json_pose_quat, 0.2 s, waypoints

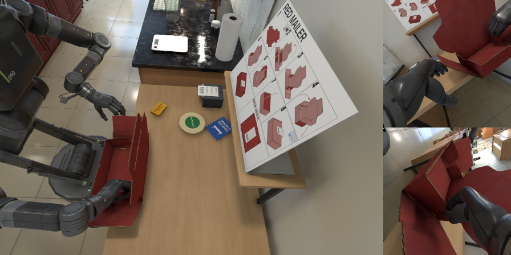R 486 -372 852, 53 6 -85, 2 100 8, 0, tips 15 42 123, 17 54 125, 3 53 125, -12 52 121, -28 52 109. L 365 -33 889, 33 -27 -90, -90 19 -39, 77, tips 15 -1 124, 21 -93 126, 4 -93 126, -12 -93 122, -28 -94 107. Base. Camera 686 -585 1647, 6 56 -82, 100 1 7
{"right": {"position": [0.486, -0.372, 0.852], "rotation": [0.274, 0.019, 0.961, 0.038], "gripper": 0.000, "thumb": [0.015, 0.042, 0.123], "index": [0.017, 0.054, 0.125], "middle": [0.003, 0.053, 0.125], "ring": [-0.012, 0.052, 0.121], "little": [-0.028, 0.052, 0.109]}, "left": {"position": [0.365, -0.033, 0.889], "rotation": [0.051, -0.598, 0.771, -0.214], "gripper": 0.077, "thumb": [0.015, -0.001, 0.124], "index": [0.021, -0.093, 0.126], "middle": [0.004, -0.093, 0.126], "ring": [-0.012, -0.093, 0.122], "little": [-0.028, -0.094, 0.107]}, "base": [0.000, 0.000, 0.000]}

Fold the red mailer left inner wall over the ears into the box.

{"right": {"position": [0.489, -0.373, 0.856], "rotation": [0.273, 0.020, 0.961, 0.039], "thumb": [0.022, 0.068, 0.110], "index": [0.020, 0.035, 0.116], "middle": [0.004, 0.046, 0.121], "ring": [-0.012, 0.048, 0.119]}, "left": {"position": [0.365, -0.063, 0.895], "rotation": [0.055, -0.650, 0.712, -0.258], "thumb": [0.015, 0.000, 0.125], "middle": [0.004, -0.092, 0.126], "ring": [-0.013, -0.094, 0.122], "little": [-0.027, -0.095, 0.107]}}
